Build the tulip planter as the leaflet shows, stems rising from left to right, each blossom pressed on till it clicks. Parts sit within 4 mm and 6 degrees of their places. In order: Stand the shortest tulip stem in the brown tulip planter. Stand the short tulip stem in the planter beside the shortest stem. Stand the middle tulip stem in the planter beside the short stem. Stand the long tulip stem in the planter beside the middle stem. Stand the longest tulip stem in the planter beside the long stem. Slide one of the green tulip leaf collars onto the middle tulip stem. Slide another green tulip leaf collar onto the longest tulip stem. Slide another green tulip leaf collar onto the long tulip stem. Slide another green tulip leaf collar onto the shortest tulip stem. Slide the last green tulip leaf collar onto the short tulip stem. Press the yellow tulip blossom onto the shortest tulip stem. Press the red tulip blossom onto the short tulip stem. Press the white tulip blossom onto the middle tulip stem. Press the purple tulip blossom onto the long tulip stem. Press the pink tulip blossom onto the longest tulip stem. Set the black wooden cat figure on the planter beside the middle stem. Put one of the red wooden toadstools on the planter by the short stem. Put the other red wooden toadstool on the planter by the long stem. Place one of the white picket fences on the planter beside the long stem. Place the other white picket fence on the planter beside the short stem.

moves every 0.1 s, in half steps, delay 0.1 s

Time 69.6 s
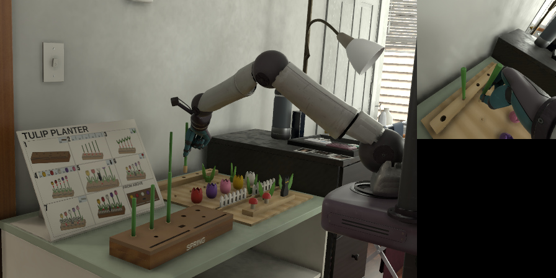C510 R482591668465593511528499596000t515536624i516556626m507545563r490542556l478541551e542510570

R508490363500498500500
R514492363
R518494362500498500500
R518496362498498499500
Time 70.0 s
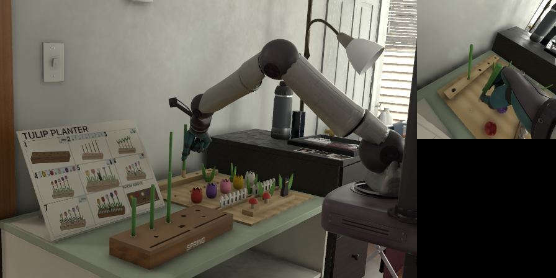C510 R484590644465593511527499596000t515536624i516556626m507545563r490542556l478541551e545504551

R518498362
R516498364500498500500
R515498361500498500500
R512498362
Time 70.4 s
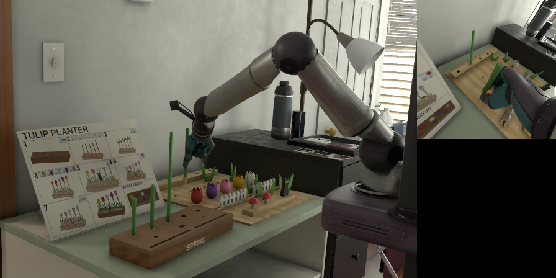C510 R486589621465593510525499597000t515536624i516556626m507545563r490542556l478541551e552501533

R510498362
R508500361
R508500361
R507502360500498500500
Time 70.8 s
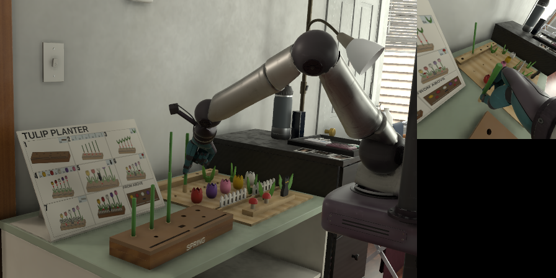C510 R487589597465593510525499597000t515536624i516556626m507545563r490542556l478541551e560501517

R506502362
R506508373
R506514392
R506520422
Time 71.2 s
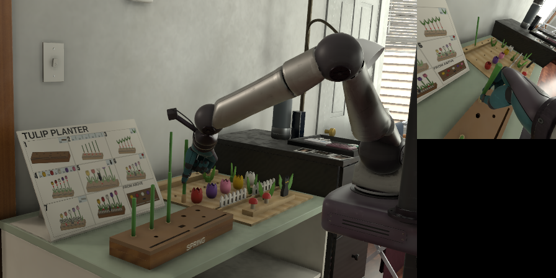C510 R488591576464593510525499597000t515536624i516556626m507545563r490542556l478541551e569503505

R503522456
R502520484t503514495
R501516496
R502508501
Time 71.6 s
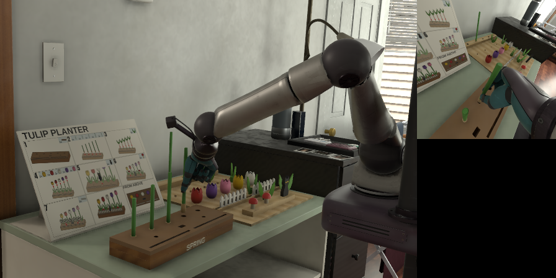C510 R488594573465593510525499597000t516536624i516556626m507545563r490542556l478541551e570505502

hold
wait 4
R503500503
hold
hold
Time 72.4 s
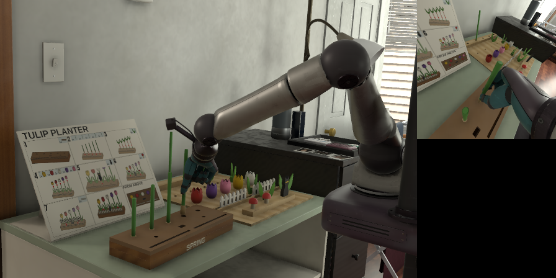C510 R488595573465593510524499597000t516536624i516556626m507545563r490542556l478541551e570505502

R502498501
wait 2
R504500501
R505504504
R505506504t501513495i503485494
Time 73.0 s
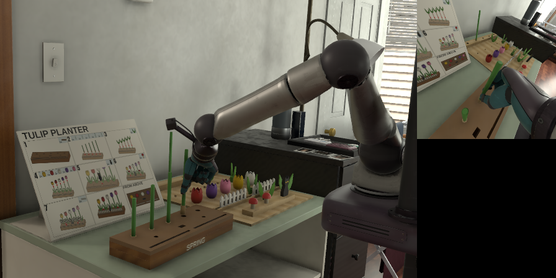C510 R488595573465593510524499597000t516536624i516556626m507545563r490542556l478541551e570506502

R505506504
hold
R504502501
R502504501
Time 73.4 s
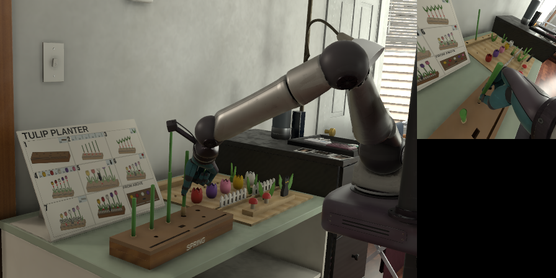C510 R489596573465593510525499597000t516536624i517555626m507545563r490542556l478541551e569506502

R502504501
hold
R502500501
hold
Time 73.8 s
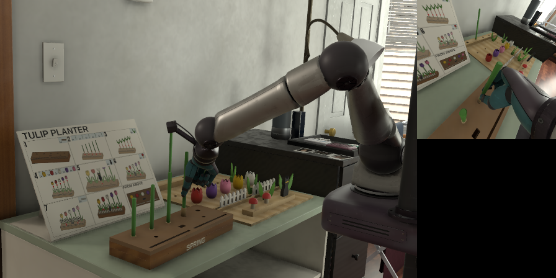C510 R489597573465593510524499597000t516536624i517555626m507545563r490542556l478541551e569506502

hold
hold
R503498499
R504500499
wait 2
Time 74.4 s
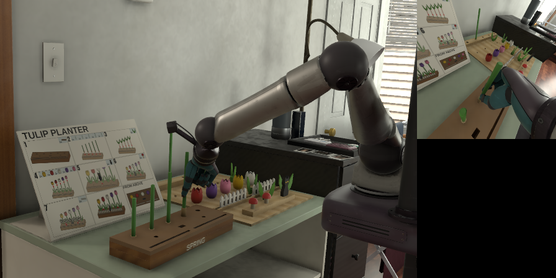C510 R489597573465593510524499597000t516536624i517555626m507545563r490542556l478541551e569506502

R502502501
hold
hold
hold
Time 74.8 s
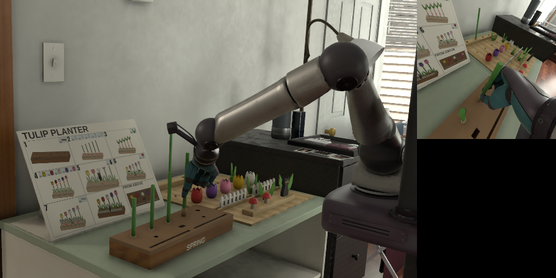C510 R489597573465593510524499597000t516536624i517555626m507545563r490542556l478541551e569507501

hold
R503500499
R501502498
R501504498
R501506498
R501506498
R501508498
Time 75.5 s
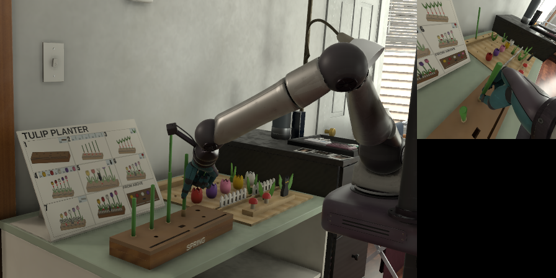C510 R489598573465593510524499597000t516536624i517555626m507545563r490542556l478541551e568507501

R503510499
R502512501
R504514501
R502514501t502514496
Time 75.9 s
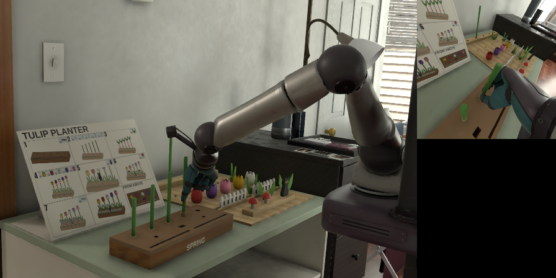C510 R488601573465593510524499597000t516536624i517555626m507545563r490542556l478541551e568508501

R502514501
R502510501
R502506501
hold
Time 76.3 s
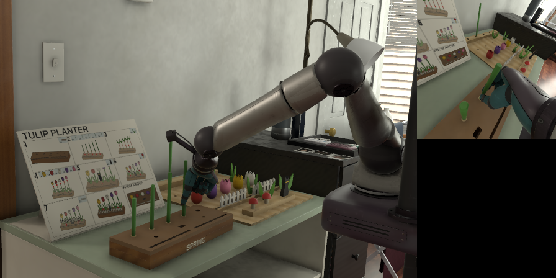C510 R488603573465593510524499597000t516536624i517555626m507545563r490542556l478541551e567510500

hold
hold
Rt502511497i501489496
Rt501504499i500496499
Rt500499500i500501500
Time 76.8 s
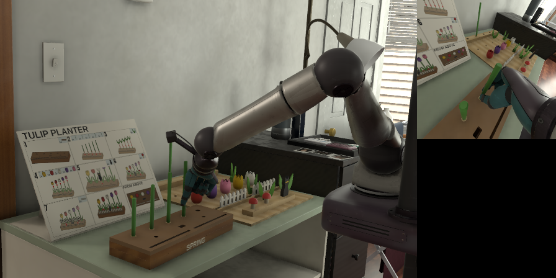C510 R489603573465593510524499597000t516535624i517556626m507545563r490542556l478541551e567510500

Rt500497500i500503500
Rt500495500i500504500
Rt500493500i499508500m500501503r500498503l501498502
Rt499496500m500500505r500498506l500498505
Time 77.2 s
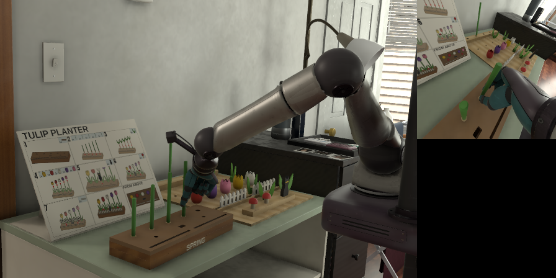C510 R488603573465593510524499597010t516529625i517562626m507545565r490541558l479540552e567510500

Rt499499500i498504500m500497506r500500505l500498505
R504496501m500498506r500500503l500499502
R514488507m500501504r500500502l500500502
R528476516m500501504r500500502l501500502
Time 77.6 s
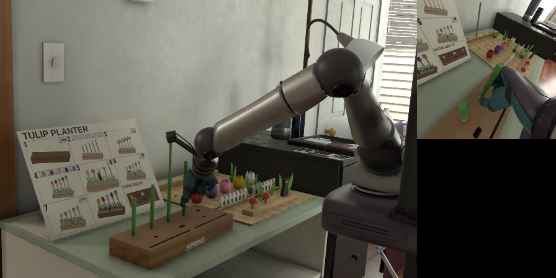C510 R489602573465593510524499597010t515529625i515565626m507544571r490541563l478539557e567509500

R539466545500498500500r500500502
R540462580r500500502l501500502
R527466609500496500500m499500501r500500502e484456564
R511474627500496500500e464464579
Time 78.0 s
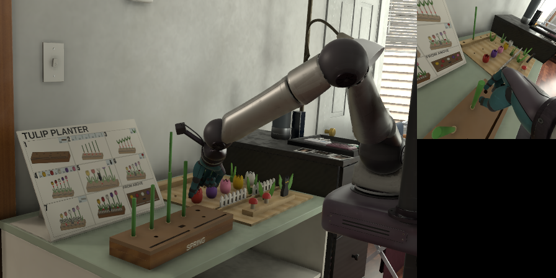C510 R495596586465593509523499597010t515529625i515565626m506544574r490541565l479539559e568503506

R494484631500496500500m500500501l500500501e449476586
R483490632500496500500r500499501e441488590
R475494631500496500500e440496593
R473496632500494500500
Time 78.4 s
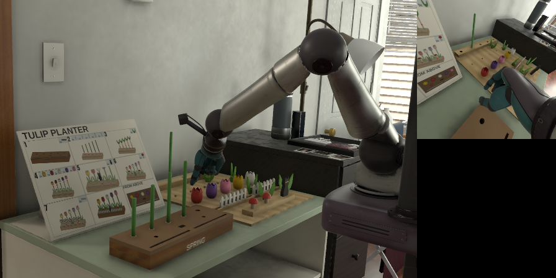C510 R492595606465593508521499598010t515529625i515565626m506544574r490540566l479539560e559499521

R471498632500494500500
R471500632500494500500
R473502631
R477502632499496502500
